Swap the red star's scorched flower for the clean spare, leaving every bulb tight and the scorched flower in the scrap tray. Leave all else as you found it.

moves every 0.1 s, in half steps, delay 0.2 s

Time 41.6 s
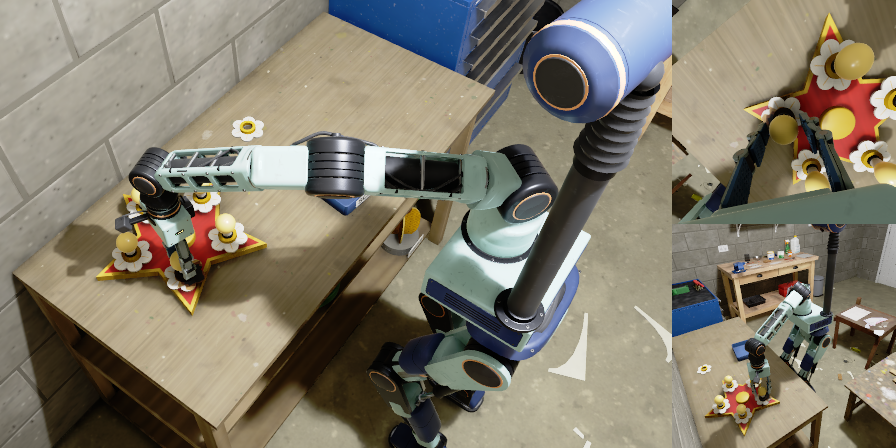C554 R430793438500600500447500585055e509692415

R502502499502576499500
R500500500500548500460
R501500502500520500460
R500500500500502500460
R500500500500480500460
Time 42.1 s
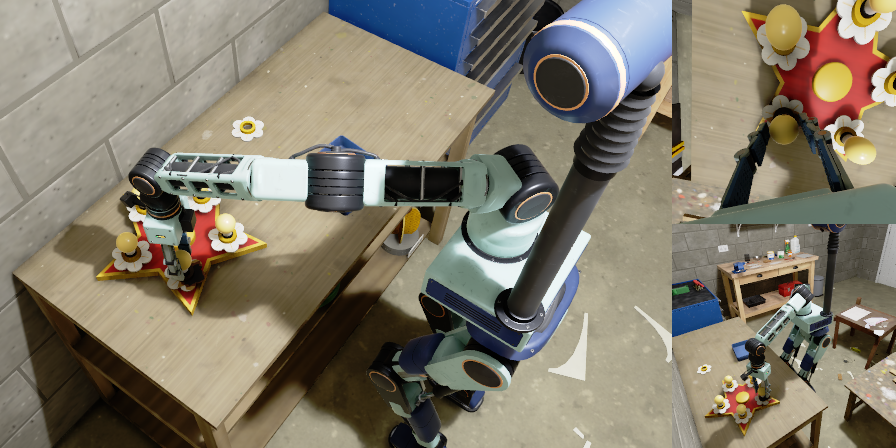C554 R430793438500600500513500599048e509696411

R500500500500458500490
R500500500500430500490
R500500500500406500490
R500500500500396500500e499488515
R500500500498396501500
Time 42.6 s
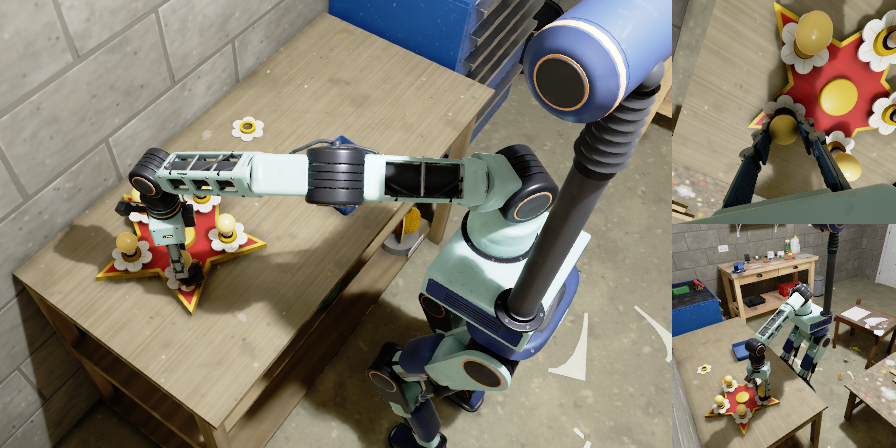C554 R430793438500600500472500596042e509694413

R500500500500394500500
R500500500499396498500
R501500502497398499500e498494518
R501500502497396499500
R499500503499394498500
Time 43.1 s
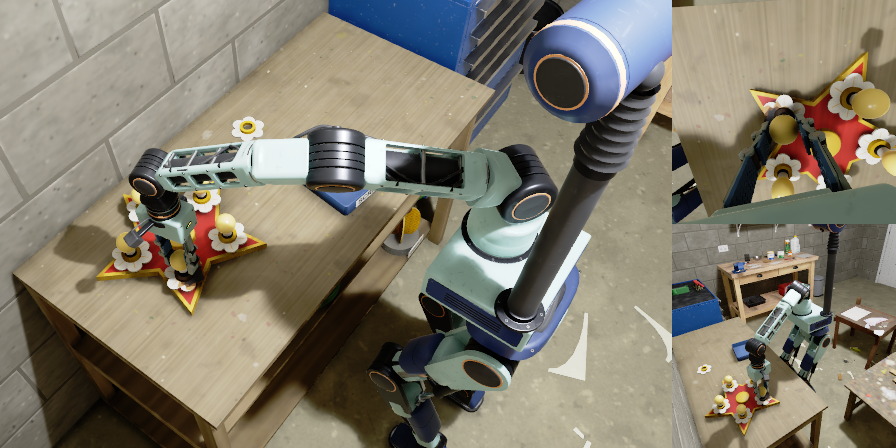C554 R430793438500600501405500530042e509691418

R499500503499396498500
R499500503499396498500
R499500503499396498500
R499498503500396500500
R498498501500394500500
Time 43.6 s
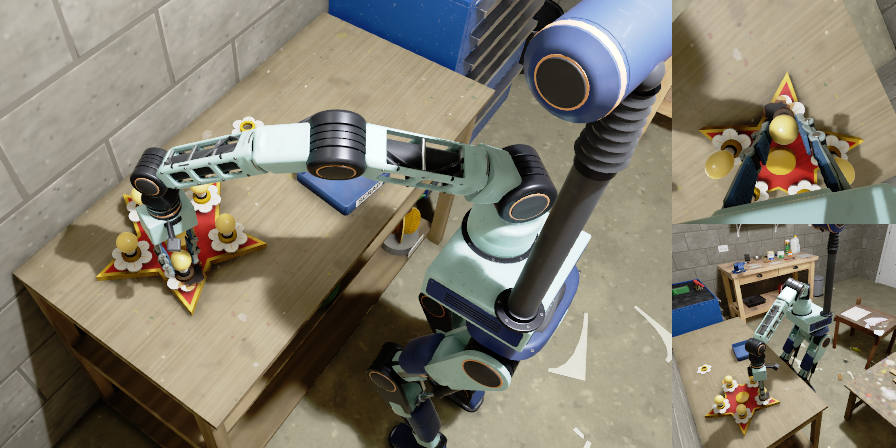C554 R430793438500600500423500436042e509688423

R498498501500396500500
R498498501500394500500
R498498501500394500500
R498498501500396500500
R498498501500396500500e501498519
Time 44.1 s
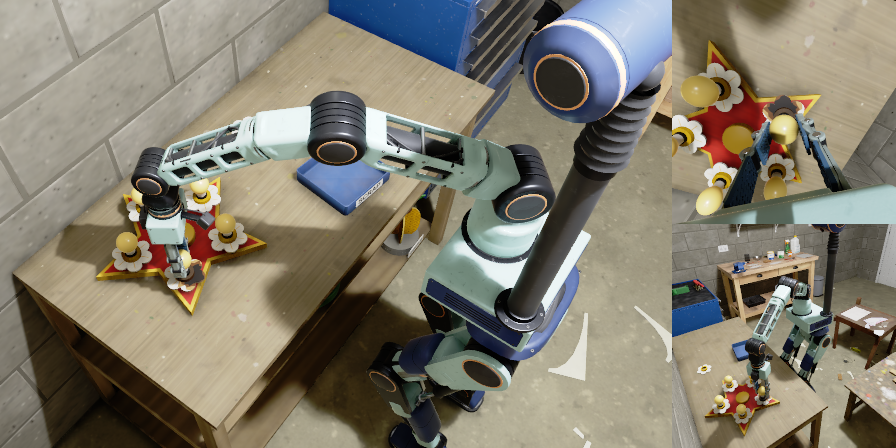C554 R430792438500600500512500401042e509686430

R498498501500396500500
R498498501500396500500
R498498501498396501500
R498498501498394501500
R498498501500394500500
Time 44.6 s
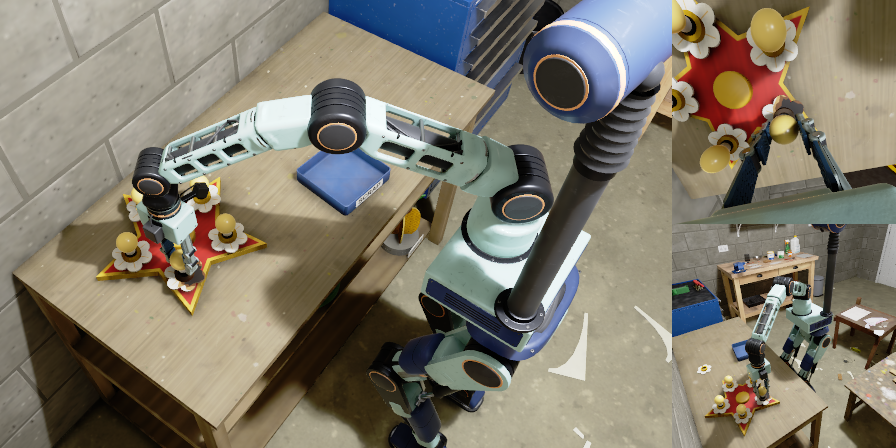C554 R430792438500600500589500455042e509685436

R498498501500396500500
R498498501498394501500
R498498501497394499500e500506522
R498498501500396500500
R499498503500394500500
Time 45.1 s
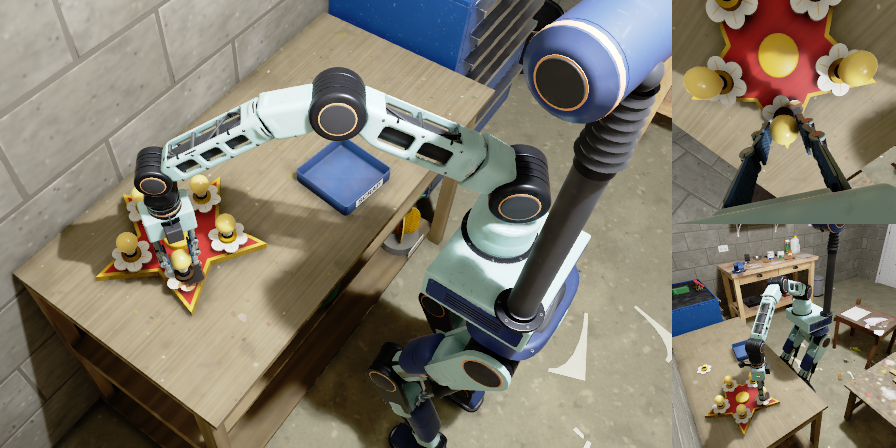C554 R430792438500600500586500551042e510686444

R499498503500400500500
R499498503500420500500
R499498503500444500500
R501500502500456500500
R503502501500458500500
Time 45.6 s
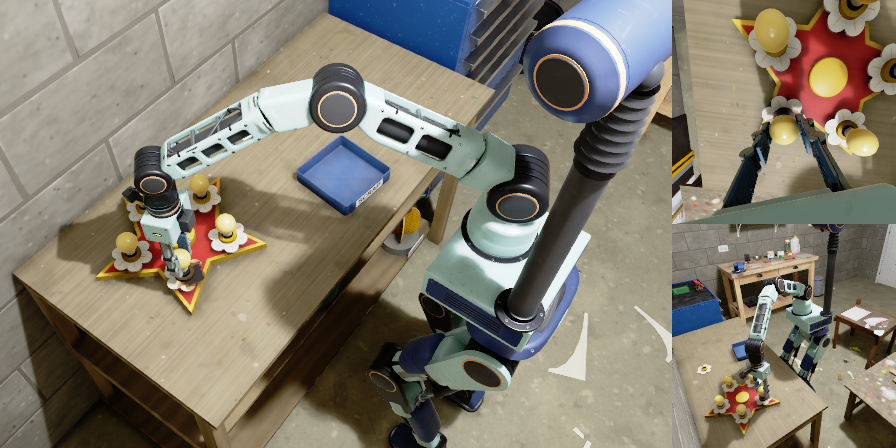C554 R430792438500600500517500599042e510687449

R501498502500462500500e502514538
R501486502500480500500
R501480502
R500486496
R501498497
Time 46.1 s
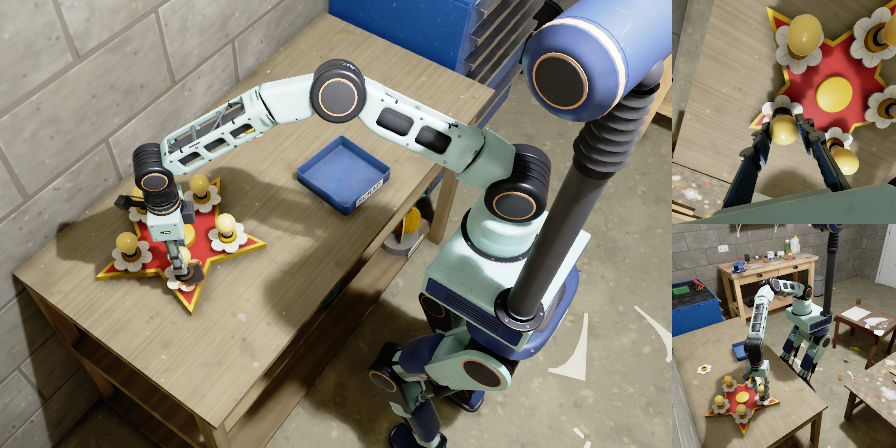C554 R430790439500600500487500599042e510689455

hold
hold
R507494484497492514500e520470524
R514490469493484526500e541444544
R518490463491484533500e547444550
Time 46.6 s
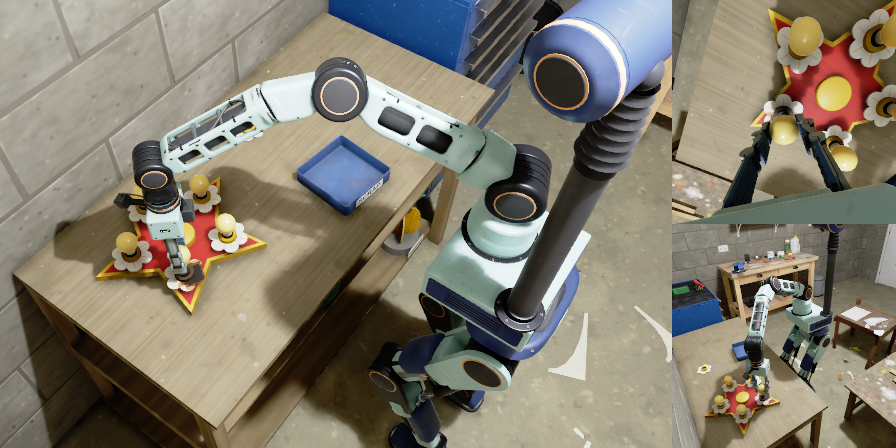C554 R430789438499600500486500599042e510688455

R517500459492486535500e544452541
R516510457490488534500e537456518
R518514457490490534500e530456495
R517520461490492534500e521458466
R517526461490492534500e510456421
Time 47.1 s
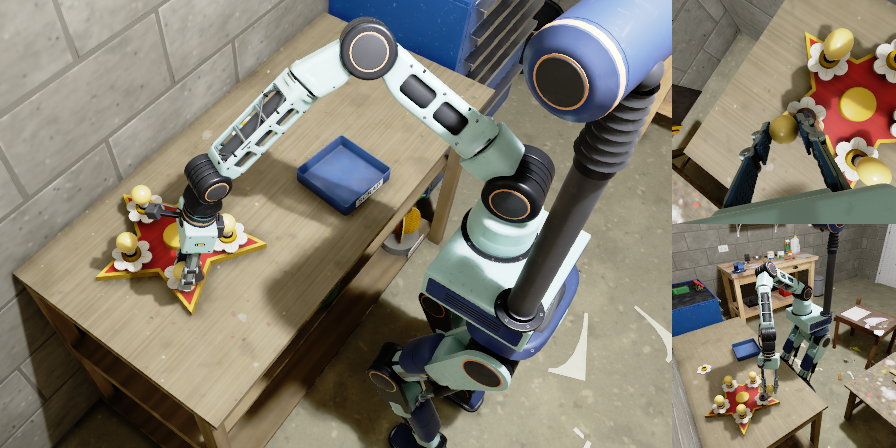C554 R435789427468594490473501596042e521674464

R516524468491494527500e501462380
R515518473494496517500e497474360
R507508480495498515500e498492368
R506508483495498515500e498504389
R507512478495498519500
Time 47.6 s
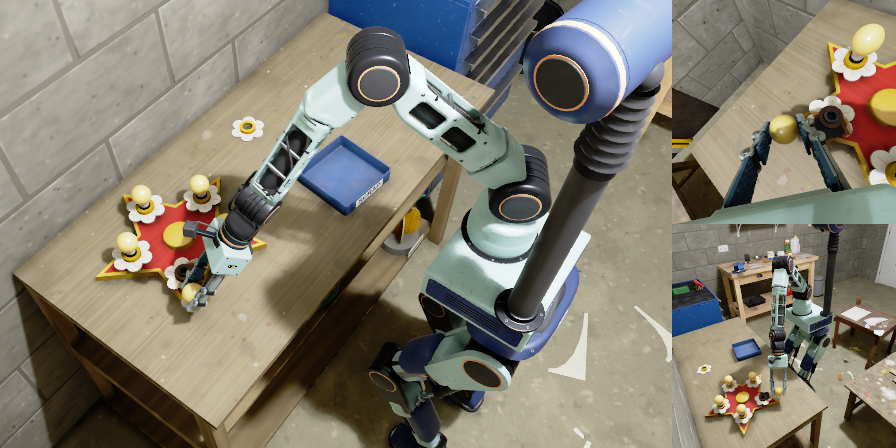C554 R440795418447583480467502594042e524664441

R511522472493498526500
R514528465491500533500
R517528461491502538500e476572404
R519528461489504538500e478590393
R519526461488508537500e489600388
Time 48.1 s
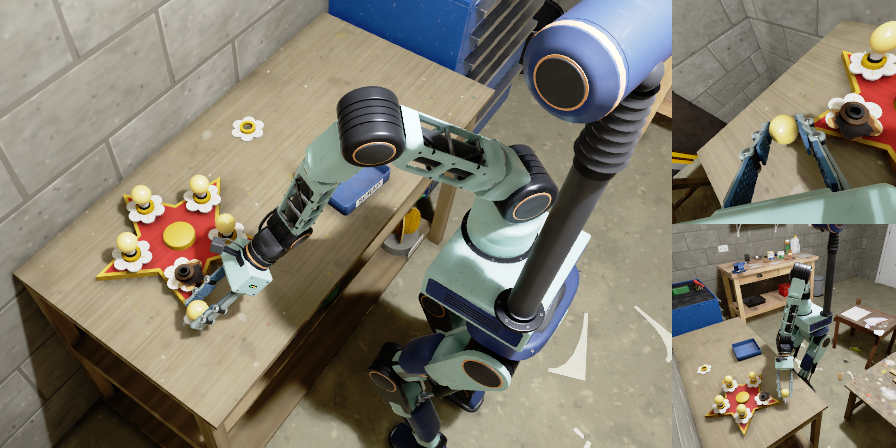C554 R443800411430566473465501594042e521671416

R517526466490512534500e500608395
R515534473491516533500e508620398
R511536483492514529500e513616416
R505534492496508517500e509582451
R503524497e508544476
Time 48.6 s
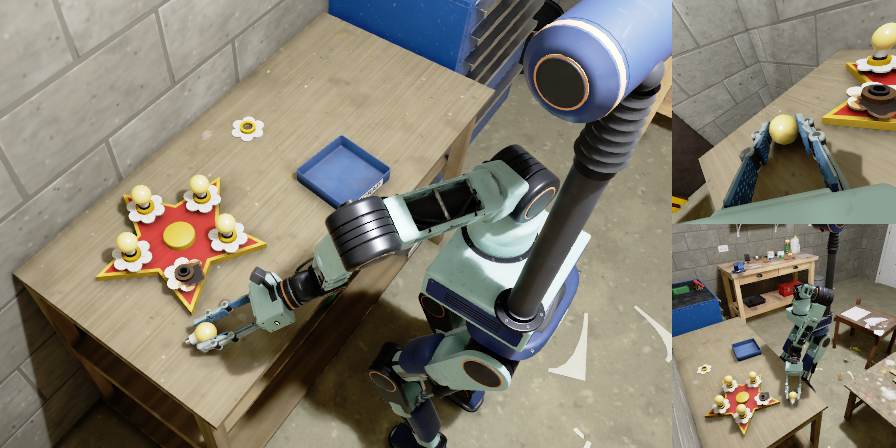C554 R447807402411538476474500597042e519697388

R502512499
hold
hold
hold
R500502500499500498518
hold
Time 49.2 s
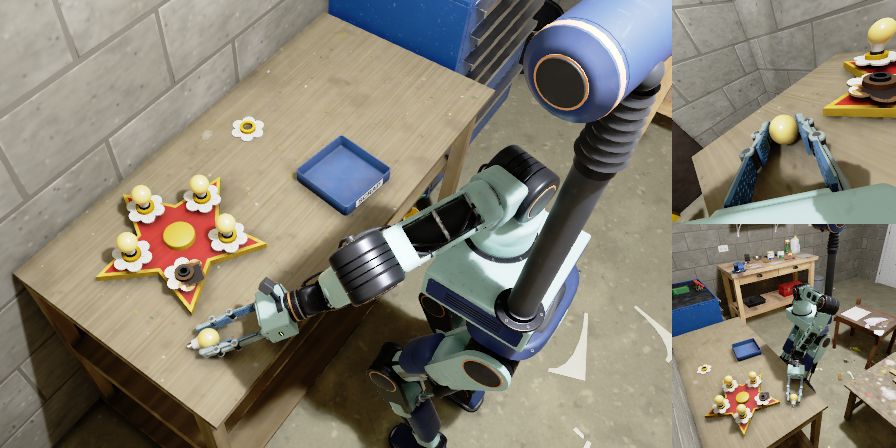C554 R447811402408533477476500597042e521709381

hold
hold
hold
R500480500
R498454501
